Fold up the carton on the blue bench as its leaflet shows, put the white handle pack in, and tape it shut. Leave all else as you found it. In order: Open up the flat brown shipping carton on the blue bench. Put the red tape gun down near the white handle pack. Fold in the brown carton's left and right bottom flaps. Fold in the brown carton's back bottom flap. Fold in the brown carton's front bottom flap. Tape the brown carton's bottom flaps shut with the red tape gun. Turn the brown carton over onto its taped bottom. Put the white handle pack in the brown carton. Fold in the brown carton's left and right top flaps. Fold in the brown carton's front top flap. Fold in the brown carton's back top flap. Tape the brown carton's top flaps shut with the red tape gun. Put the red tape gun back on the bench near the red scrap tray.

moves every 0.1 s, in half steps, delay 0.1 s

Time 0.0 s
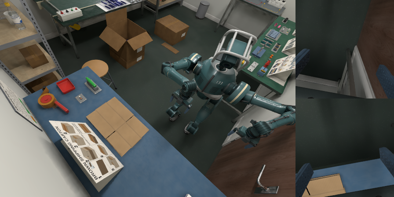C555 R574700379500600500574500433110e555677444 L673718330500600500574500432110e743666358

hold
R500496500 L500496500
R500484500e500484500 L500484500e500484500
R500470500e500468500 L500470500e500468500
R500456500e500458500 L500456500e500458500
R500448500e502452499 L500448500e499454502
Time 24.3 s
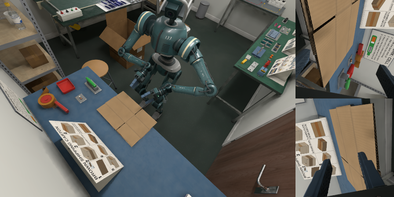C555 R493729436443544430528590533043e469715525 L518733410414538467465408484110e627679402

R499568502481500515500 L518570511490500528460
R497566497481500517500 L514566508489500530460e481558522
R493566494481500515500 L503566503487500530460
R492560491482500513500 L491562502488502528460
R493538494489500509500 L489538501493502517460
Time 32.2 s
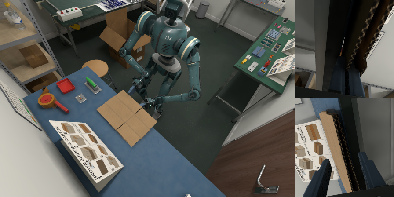C555 R489747433441536427525593526045e472718529 L504753405407505463496400497003e611702410

hold
R495484524500500500524 L500502500491500489500
R491468547e472490532 L499502502479500478500
R489462559e468486539 L498496501475500472500
R490460557 L498490501475500470500
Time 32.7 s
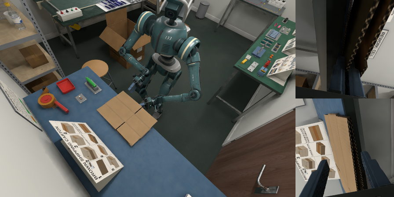C555 R489743439441535427524593526058e469717533 L504754405408509463489401504003e611702409

R490460557 L498488499473500470500
R488460557 L499492502473500471500
R488462557500502500500 L499494502473500471500
R489464553 L500494500473500470500
R495478534 L501494498473500470500
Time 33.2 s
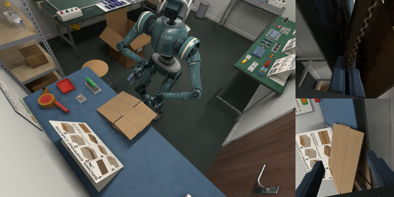C555 R486732454441536427525593526069e462714544 L504751406412522459465410526003e612698407

R499492512 L503494497473500470500e483484485
L503496497473500470500
L503494497473498470500
L503494497473498471500
L501494496473500471500
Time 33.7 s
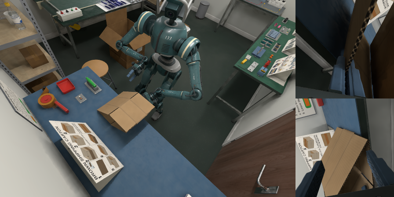C555 R485729459441536428525593526069e461713547 L504749405419534452444430545003e609695403

L501496496471500469500
L501496498471500469500
L502498499473498471500
L502498499475498472500e467494493
L500496500473500471500
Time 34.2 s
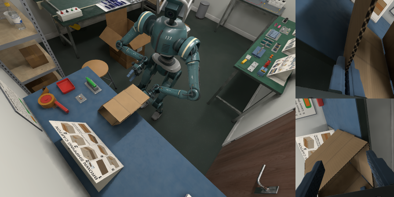C555 R485729459441536428525593526069e461713547 L505748405428540443430460559003e603694402

L500496500473500470500
L500498500473500471500
L501500498475500472500
L501500498475500472500
L501500498473498471500
